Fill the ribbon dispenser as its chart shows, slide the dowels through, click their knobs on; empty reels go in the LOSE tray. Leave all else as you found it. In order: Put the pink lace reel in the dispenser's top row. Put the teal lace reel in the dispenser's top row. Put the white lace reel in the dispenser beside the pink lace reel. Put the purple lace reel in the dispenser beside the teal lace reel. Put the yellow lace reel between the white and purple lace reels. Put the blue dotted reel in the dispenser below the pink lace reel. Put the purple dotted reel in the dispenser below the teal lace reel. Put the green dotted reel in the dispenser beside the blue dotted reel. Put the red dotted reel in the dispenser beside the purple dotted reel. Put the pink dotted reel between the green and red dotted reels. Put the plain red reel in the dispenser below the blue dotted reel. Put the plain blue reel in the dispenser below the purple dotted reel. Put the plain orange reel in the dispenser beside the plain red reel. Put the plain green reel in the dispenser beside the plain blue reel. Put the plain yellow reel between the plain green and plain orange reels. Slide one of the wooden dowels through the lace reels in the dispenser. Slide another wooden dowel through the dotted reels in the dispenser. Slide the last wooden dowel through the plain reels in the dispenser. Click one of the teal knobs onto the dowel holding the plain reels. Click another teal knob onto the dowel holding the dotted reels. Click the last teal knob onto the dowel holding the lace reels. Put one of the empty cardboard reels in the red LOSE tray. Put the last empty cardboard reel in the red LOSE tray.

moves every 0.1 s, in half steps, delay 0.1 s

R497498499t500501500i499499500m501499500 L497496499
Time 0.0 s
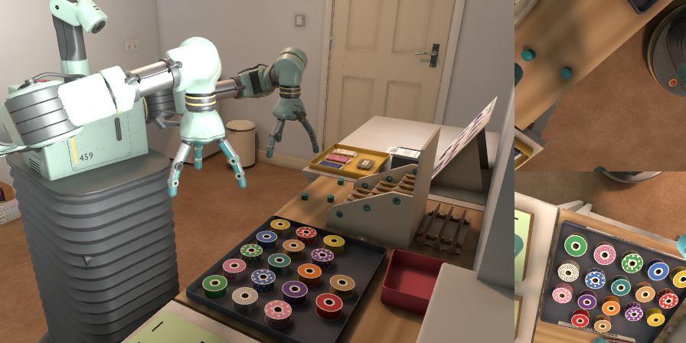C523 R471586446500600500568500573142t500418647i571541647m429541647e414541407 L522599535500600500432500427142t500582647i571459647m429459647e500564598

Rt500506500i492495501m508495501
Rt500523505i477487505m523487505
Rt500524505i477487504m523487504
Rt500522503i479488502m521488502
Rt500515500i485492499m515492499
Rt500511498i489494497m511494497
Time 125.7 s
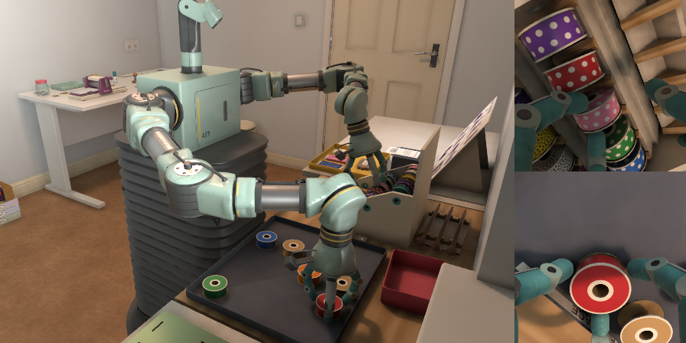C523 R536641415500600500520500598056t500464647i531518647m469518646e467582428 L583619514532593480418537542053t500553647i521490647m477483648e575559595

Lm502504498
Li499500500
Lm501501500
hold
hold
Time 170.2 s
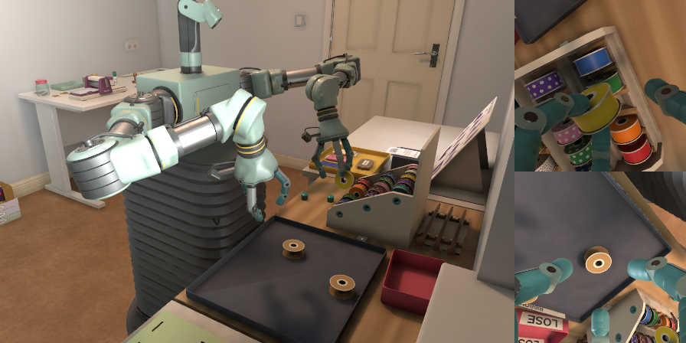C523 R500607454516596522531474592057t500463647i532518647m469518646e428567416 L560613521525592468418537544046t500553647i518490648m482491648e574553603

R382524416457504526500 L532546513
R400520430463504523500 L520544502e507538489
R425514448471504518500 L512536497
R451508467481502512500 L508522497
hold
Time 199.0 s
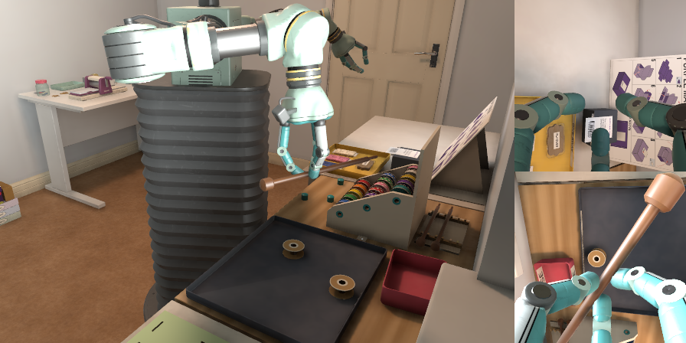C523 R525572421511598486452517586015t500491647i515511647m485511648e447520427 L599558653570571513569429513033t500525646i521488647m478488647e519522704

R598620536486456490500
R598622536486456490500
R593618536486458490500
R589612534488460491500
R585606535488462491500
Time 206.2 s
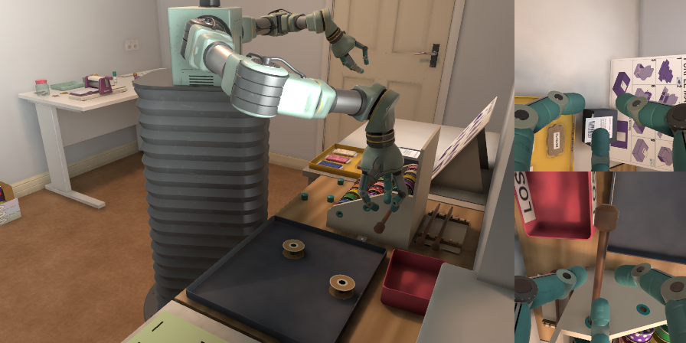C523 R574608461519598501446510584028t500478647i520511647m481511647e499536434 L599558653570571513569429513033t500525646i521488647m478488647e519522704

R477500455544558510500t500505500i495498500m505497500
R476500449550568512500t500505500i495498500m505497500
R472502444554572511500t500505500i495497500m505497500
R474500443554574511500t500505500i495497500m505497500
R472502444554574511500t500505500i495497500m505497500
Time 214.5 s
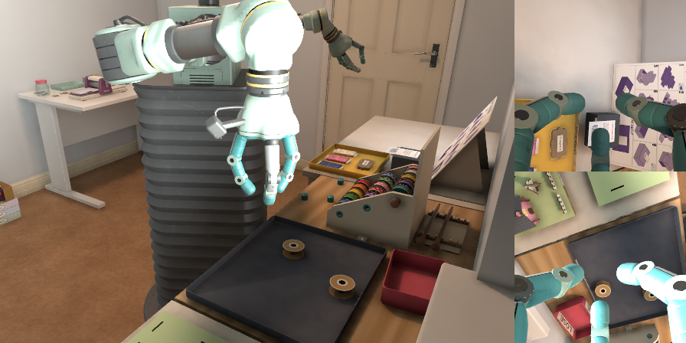C523 R505567394500600500484500599036t500474647i523513647m477513647e443521429 L596558658569571516569429516033t500525646i521488647m478488647e516522705

B501500550
B501500558
B502500565
B502500571
B502500576
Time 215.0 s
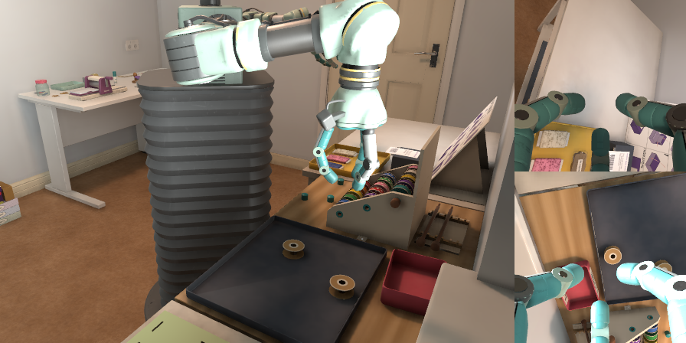C523 R542567408500600500464500593036t500474647i523513647m477513647e472521428 L575558685564571530564429530033t500525646i521488647m478488647e489522714

B502499578
B502499579
B502500580
B502500579
B502500575
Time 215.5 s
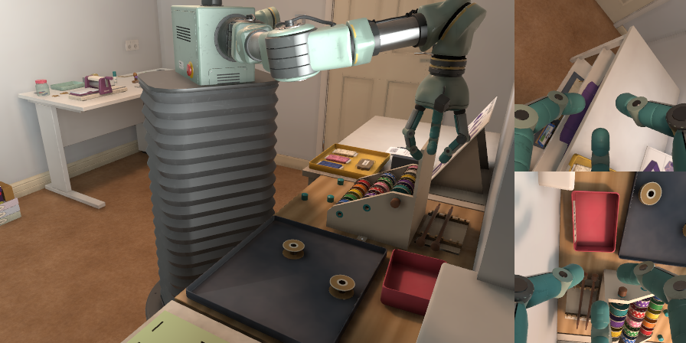C523 R588567439500600500438500578036t500474647i523513647m477513647e514521439 L538558715553571547553429547033t500525646i521488647m478488647e448522717

B502500570
B502500564
B501500558
B501500550
B501500540
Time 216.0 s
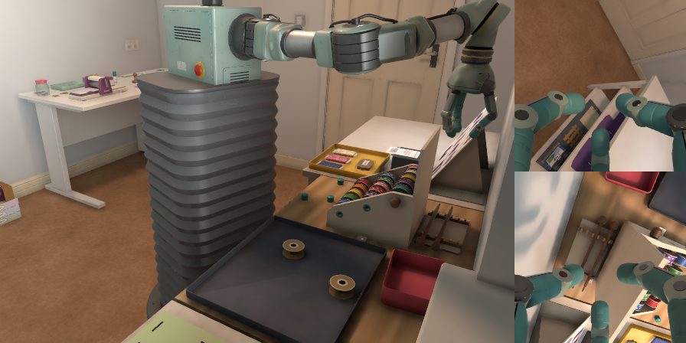C523 R617567475500600500421500561036t500474647i523513647m477513647e547521457 L502558730540571559540429559033t500525646i521488647m478488647e412522709

B501500530
B500500520
B500500509
hold
hold
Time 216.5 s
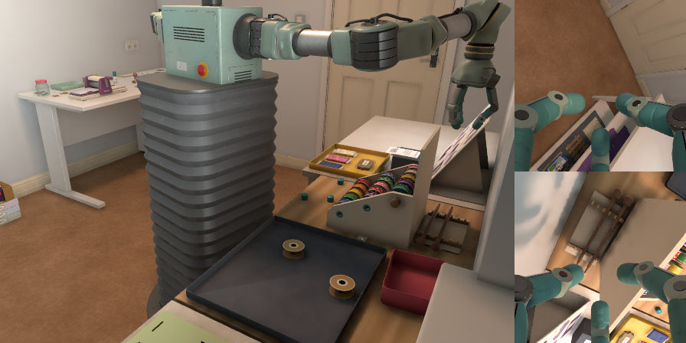C523 R625567488500600500416500554036t500474647i523513647m477513647e559521467 L489558733535571562535429562033t500525646i521488647m478488647e399522704

hold
hold
R497512499
R499532498
R501568497
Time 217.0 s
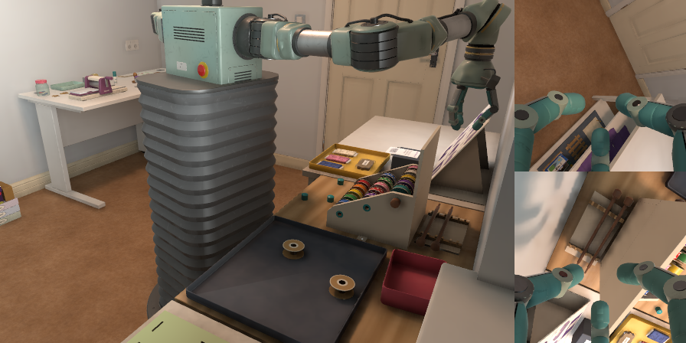C523 R625568488500600500416500554036t500474647i523513647m477513647e559521467 L489558733535571562535429562033t500525646i521488647m478488647e399522704

R503602498501500502500
R503632498502500503500
R503650498503500505500e516524511 Le504500502
R502658499503500505500
R499660498506500506500
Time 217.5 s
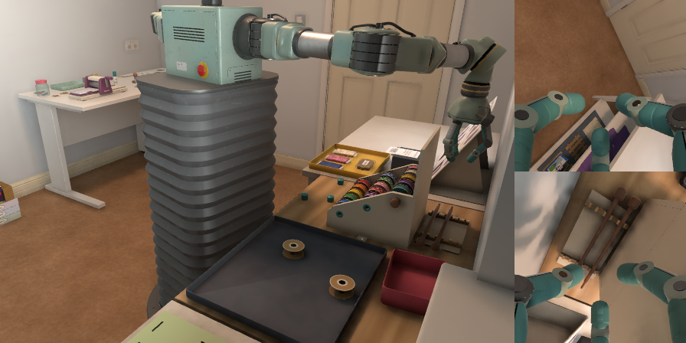C523 R626591488497600501416497554036t500474647i523513647m477513647e559523467 L489558733535571562535429561033t500525646i521488647m478488647e399522704

R496654500506500506500
R494646499506500506500
R494628499503500505500
R494606499502500503500
R494576499
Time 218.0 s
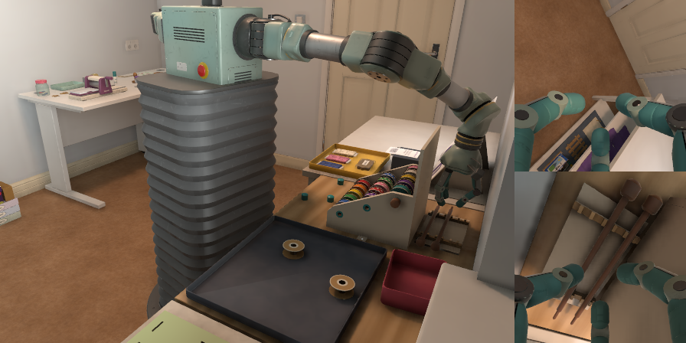C523 R625619488492600505416491554036t500474647i523513647m477513647e568527474 L489558733535571562535429562033t500525646i521488647m478488647e399522704

R497550499
R497526499
hold
hold
hold
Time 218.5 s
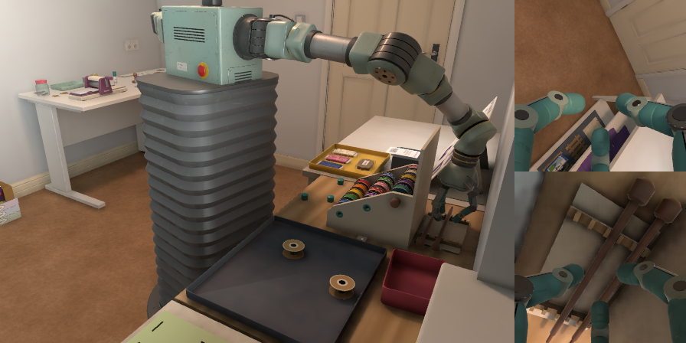C523 R625630488492600505416490554036t500474647i523513647m477513647e574529480 L489558733535571562535429561033t500525646i521488647m478488647e399522704

hold
hold
hold
R498496504
hold
hold
R497496502
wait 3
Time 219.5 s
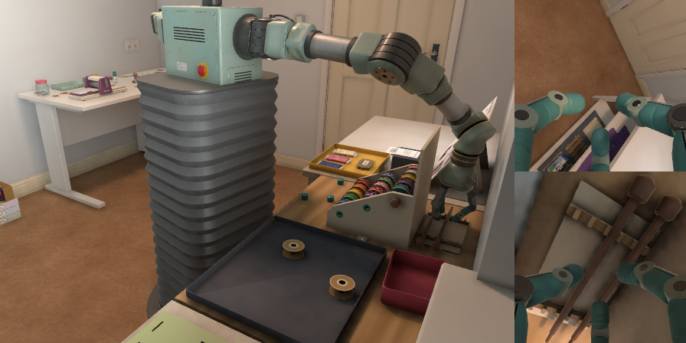C523 R625630489492600505416490554036t500474647i523513647m477513647e574529480 L489558733535571562535429562033t500525646i521488647m478488647e399522704

R497504499
R497510499501500502500
R496522498
R496530498
R496534498
R497534499502500499500
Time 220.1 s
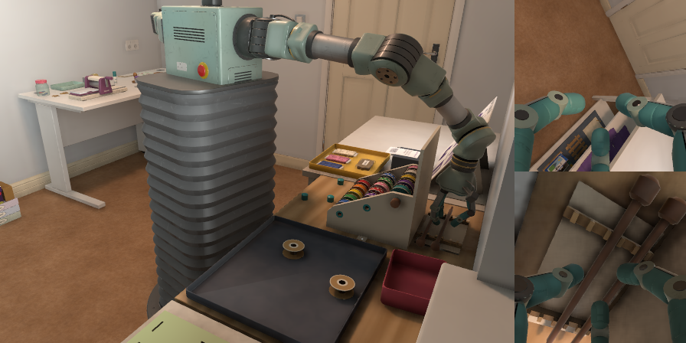C523 R625634489491599506417489554036t500474647i523513647m477513647e576530482 L489558733535571562535429562033t500525646i521488647m478488647e399522704

R497530499
R497526499
R497520499
R497514499e505514511
R497506499e502512503
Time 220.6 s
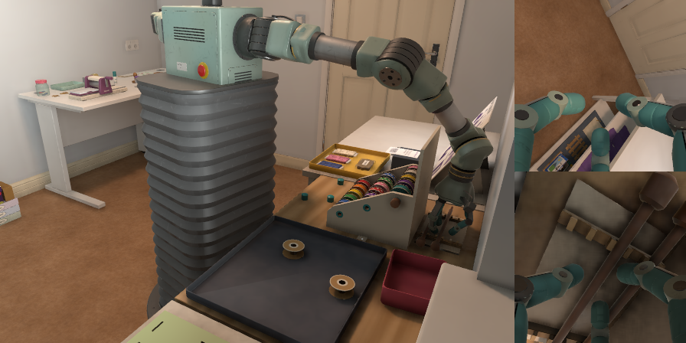C523 R624640489491599506416489554036t500474647i523513647m477513647e579532486 L489558733535571562535429562033t500525646i521488647m478488647e399522704

hold
hold
hold
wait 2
Rt500506501i494497500m505497500
hold
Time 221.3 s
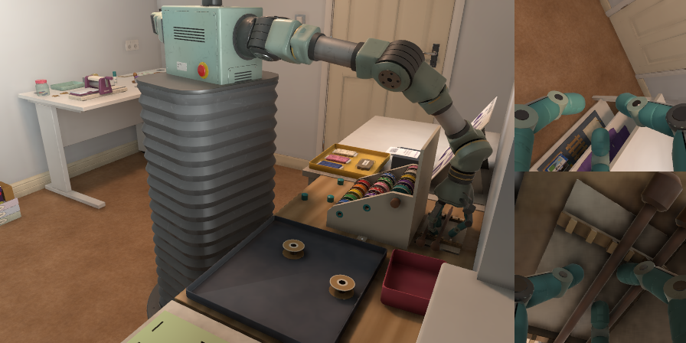C523 R624641489491599506416489554036t500474647i523513647m477513647e579533486 L489558733535571562535429562033t500525646i521488647m478488647e399522704

Rt500506502i494497500m505497501
Rt500507500i496498499m505498500
Rt500509499
Rt500511498i498499500
Rt500511497
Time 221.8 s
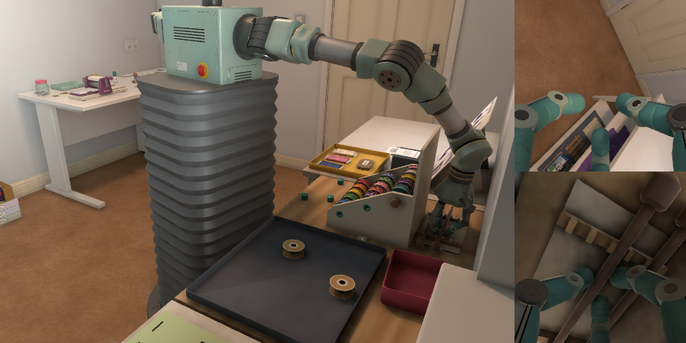C523 R624641488491599506416489554019t500485648i516509646m484510647e579533486 L489558733535571562535429562033t500525646i521488647m478488647e399522704

Rt500512496i498498500m501497499
Rt500514494i498496499m501495499
Rt500515492i497493498m502492498
Rt500517491i497489497m503489497
Rt500517489i496488496m504488496
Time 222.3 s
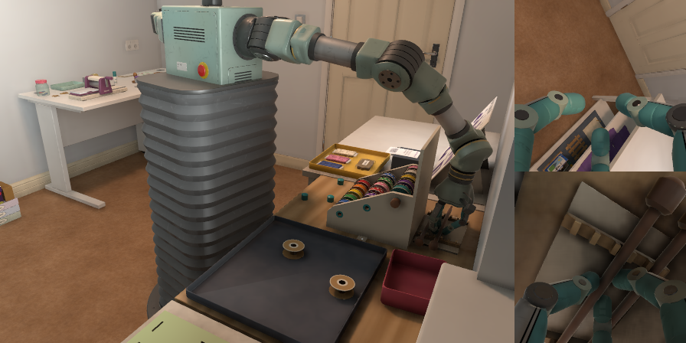C523 R624641488491599506416489554016t500491647i515512648m484512647e579533486 L489558733535571562535429562033t500525646i521488647m478488647e399522704

Rt500518489i495487495m505487495
hold
hold
R497490499
R499480498
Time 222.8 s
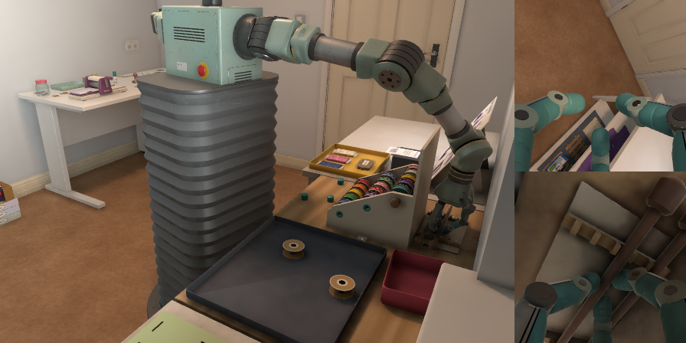C523 R624641489491599506416489554015t500492647i515512647m485512647e579533486 L489558733535571562535429562033t500525646i521488647m478488647e399522704

R501464497
R501444497
R502420499499500498500
R502394499498500497500
R502366499496500493500
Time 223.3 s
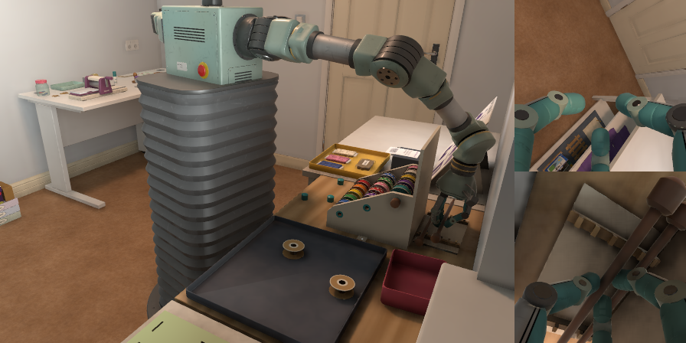C523 R625634488491599506416489554015t500492647i515512647m485511647e576530482 L489558733535571562535429562033t500525646i521488647m478488647e399522704

R502344499495500491500
R501326502494500490500
R501316502492500491500
R502310503493500493500
R501310506494500494500
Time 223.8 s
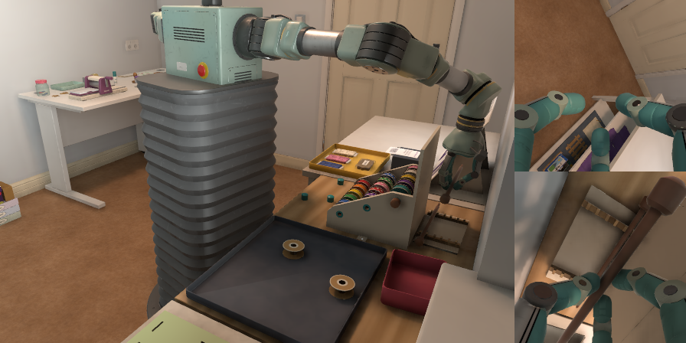C523 R626608489496600504416494554015t500492647i515512647m485511647e563522470 L489558733535571562535429561033t500525646i521488647m478488647e399522704

R498320513496498493500
R492336526496496493500e493480497
R482372551497490492500e497488499
R472412581497484492500
R463452608499476491500
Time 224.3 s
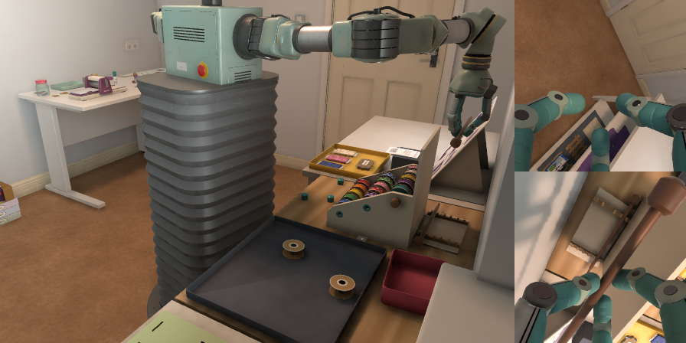C523 R626570492502600500415502553015t500492647i515512647m485511647e559516467 L489558733535571562535429561033t500525646i521488647m478488647e399522704

R454480627500472493500
R450496637500470493500
R448502640501470490500
R450504637501470490500
R453504626502472492500
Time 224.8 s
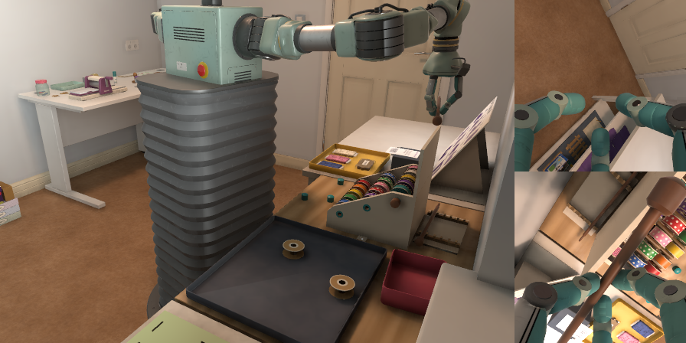C523 R618565516508600499407508537015t500492647i515512647m485511647e562516469 L489558733535571562535429562033t500525646i521488647m478488647e399522704

R462504599501478494500
R473502571500484496500
R482500539
R490498518502496499500
hold
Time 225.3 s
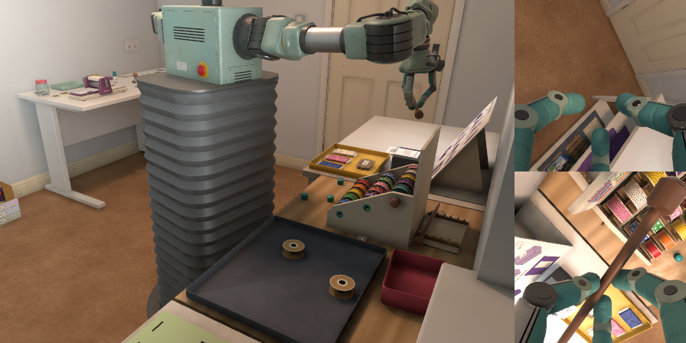C523 R611566535513599501403512523015t500492647i515512647m485511647e568518475 L489558733535571562535429562033t500525646i521488647m478488647e399522704

hold
hold
hold
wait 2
R499498498
hold
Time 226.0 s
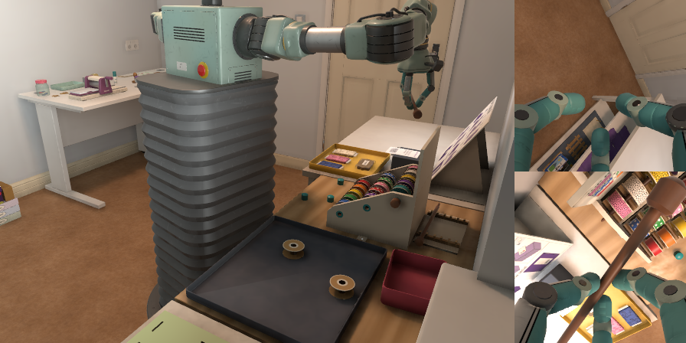C523 R611566536513599502403512523015t500492647i515512647m485511647e568518475 L489558733535571562535429562033t500525646i521488647m478488647e399522704

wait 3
B500500495
B500500487
B500500477
B499500468
B499500459
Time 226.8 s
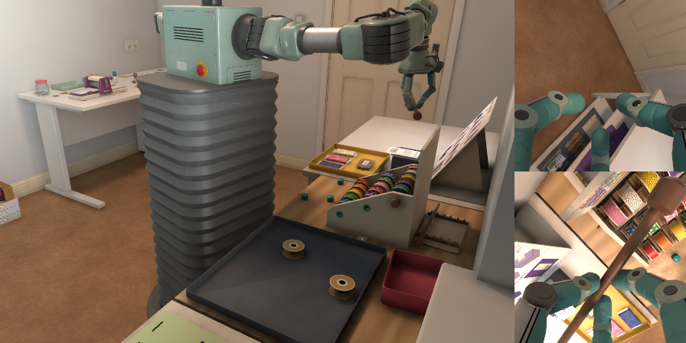C523 R610566531513599501404512526015t500492647i515512647m485511647e565518471 L495558732537571560537429560033t500525646i521488647m478488647e404522706

B499500451
B500501444
B500501438
B499500432
B499500426
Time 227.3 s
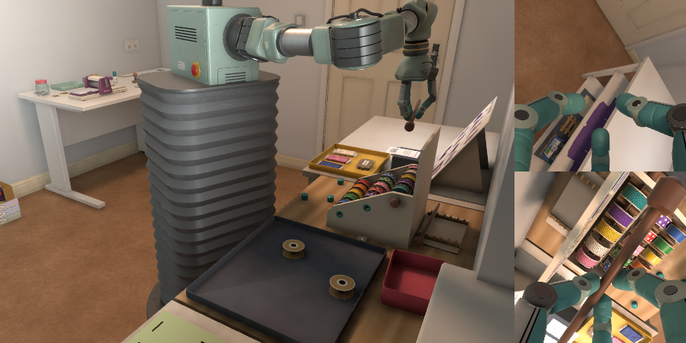C523 R599566503513599499411512544015t500492647i515512647m485511647e543518453 L524558722548571552548429552033t500525646i521488647m478488647e430522715

B499500422
B499500420
B499500419
B499501419
B499501419
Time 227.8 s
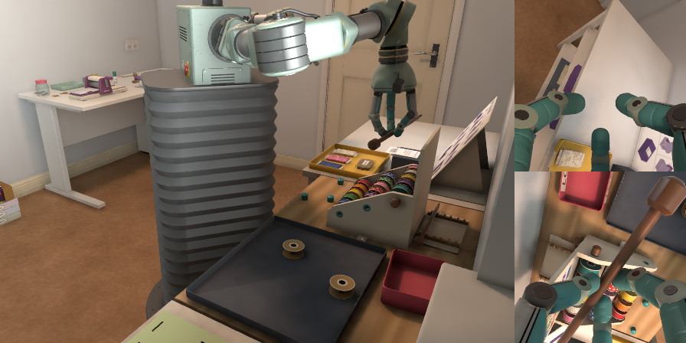C523 R572566465512599495427512568015t500492647i515512647m485511647e504518434 L564558697561571536561429536033t500525646i521488647m478488647e472522717

B499501421
B499500424
B499500428
B499500433
B499500439
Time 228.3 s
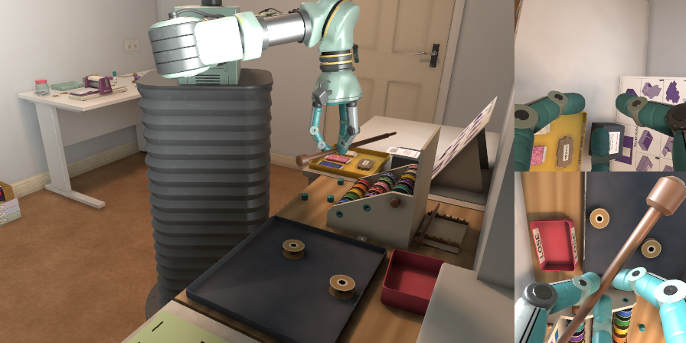C523 R536566438510599492450512586015t500492647i515512647m485511647e462518427 L595558662569571517569429517033t500525646i521488647m478488647e512522708

B499500446
B500501453
B500501461
B500500470
B499500480
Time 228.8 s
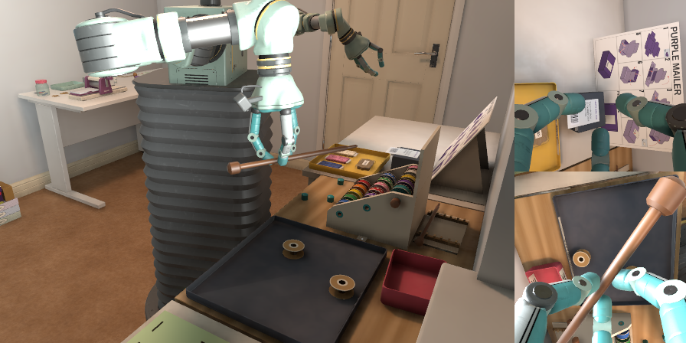C523 R508566426508599490468512594015t500492647i515512647m485511647e433518430 L610558634571571504571429503033t500525646i521488647m478488647e537522695

B500500490
hold
hold
hold
R509510506497496499500
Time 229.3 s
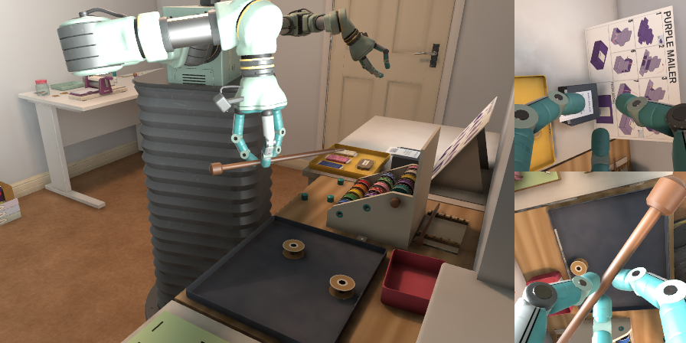C523 R502566424508599490471512595015t500492647i515512647m485511647e428518431 L612558628571571501571429501033t500525646i521488647m478488647e542522692

R519528512496488498500
R541560521493478497500
R564588531490468495500
R584616540487458494500
R594632545486452492500
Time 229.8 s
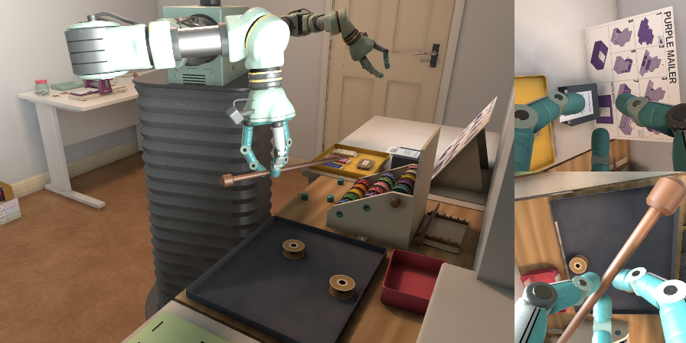C523 R506572426509599488465514592015t500492647i515512647m485511647e432520429 L612558628571571501571429501033t500525646i521488647m478488647e542522692

R598640548486448492500
R602644550485446491500
R602646550485446491500
R600642551485448491500
R594628553485454491500
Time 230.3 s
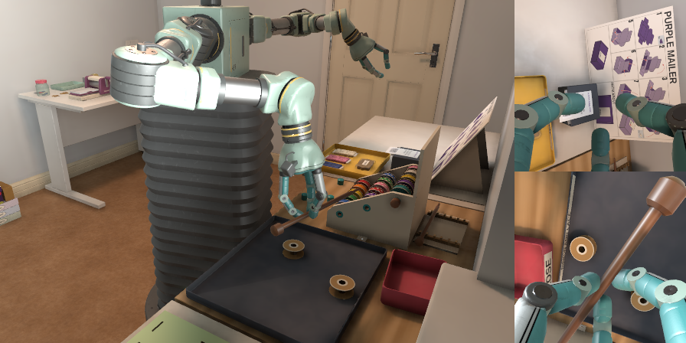C523 R528602435520597483435526572015t500492647i515512647m485511647e450531427 L612558628571571501571429501033t500525646i521488647m478488647e542522692

R586608555488460491500e592580519
R571578555491472494500e577562518
R555548551493482497500
R537522541496490498500
R522506531
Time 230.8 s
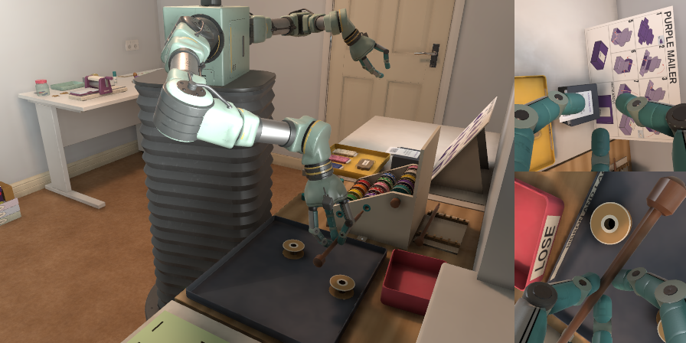C523 R545623445528594482421533551015t500492647i515512647m485511647e466546430 L612558628571571501571429501033t500525646i521488647m478488647e542522692

R510500520
hold
hold
hold
hold
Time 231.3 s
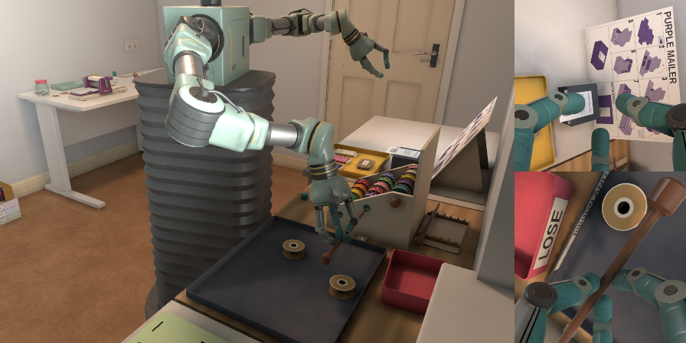C523 R548624450529594482420534549015t500492647i515512647m485511647e470548431 L612558629571571501571429501033t500525646i521488647m478488647e542522692

hold
hold
R497496499
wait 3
R501498502
R504498507500498500500
R508496514
R512496519
R514496522
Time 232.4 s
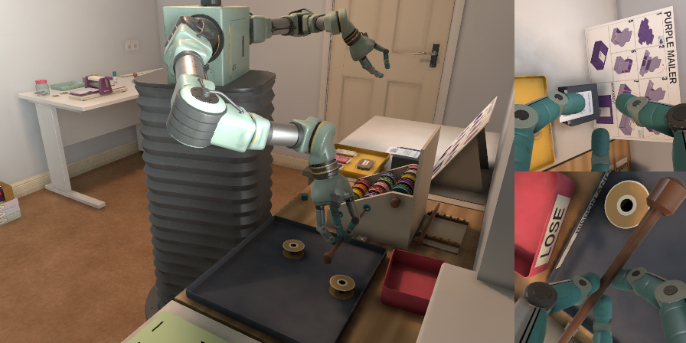C523 R549624450529594482419534548015t500492647i515512647m485511647e471548431 L612558629571571501571429501033t500525646i521488647m478488647e542522692

R514498527
R516498530
R519498535
R521496538
R524496542
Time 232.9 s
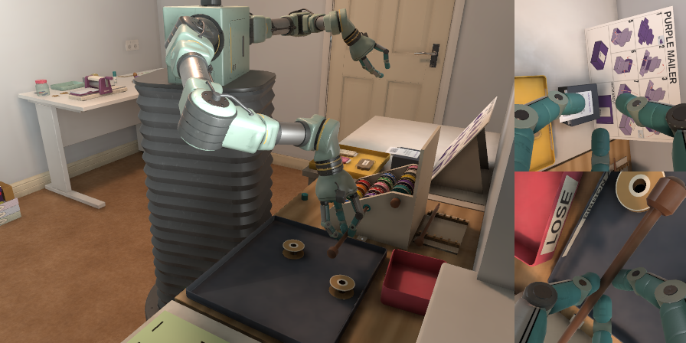C523 R552624456529594482419534548015t500492647i515512647m485511647e475550432 L612558629571571501571429501033t500525646i521488647m478488647e542522692

R526496543
R527496544
R526498545
R526498545
R526498545
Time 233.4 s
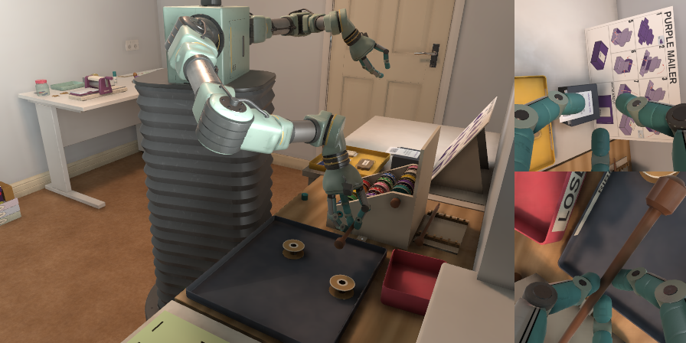C523 R558624465529594482419534548015t500492647i515512647m485512647e483553436 L612558629571571501571429501033t500525646i521488647m478488647e542522692

R526496545
R526496545
R525498544
R521498538
R516498530
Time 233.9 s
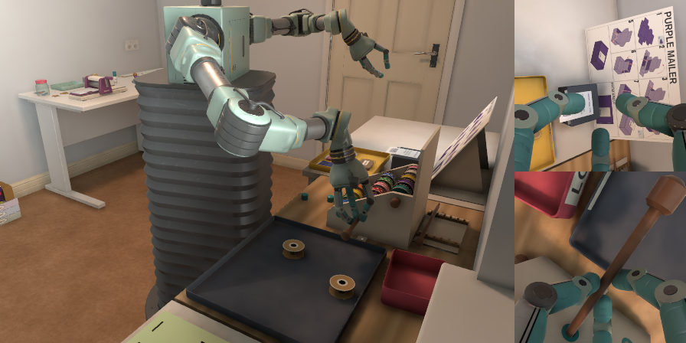C523 R563624474529594482419534548015t500492647i515512647m485512647e491556440 L612558629571571501571429501033t500525646i521488647m478488647e542522692

R511496521
hold
R501496506
hold
hold
